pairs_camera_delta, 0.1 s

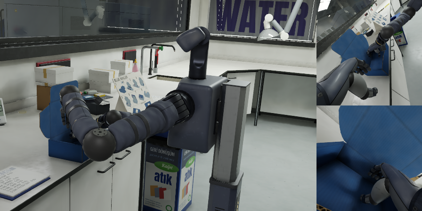R -382 169 1711, -43 84 33, -84 -51 18, 63, tips 15 8 125, 21 85 125, 4 86 125, -13 86 122, -27 88 109. L -336 100 1431, -10 91 39, 19 40 -90, 54, tips 15 -12 124, 21 -81 126, 4 -82 126, -12 -82 122, -28 -84 109. Base. Camera 622, 6 -97 -23

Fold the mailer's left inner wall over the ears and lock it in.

R: position x=-14 y=-2 z=+10 rotation rx=+0.1 ry=+0.4 rz=+0.6 grip=-1 thumb thumb_x=+1 thumb_y=-1 thumb_z=+0 index index_x=+0 index_y=+1 index_z=-1 middle middle_x=-1 middle_y=+0 middle_z=+0 ring ring_x=+0 ring_y=+0 ring_z=+0 little little_x=+0 little_y=+0 little_z=+0 | L: position x=-2 y=+1 z=+2 rotation rx=+0.0 ry=+0.1 rz=-0.3 thumb thumb_x=+0 thumb_y=+0 thumb_z=+0 index index_x=+0 index_y=+0 index_z=-1 middle middle_x=+0 middle_y=+0 middle_z=+0 ring ring_x=+0 ring_y=+0 ring_z=+0 little little_x=+0 little_y=+0 little_z=+0 | base forward=+0 left=+0 turn_left=+0.0
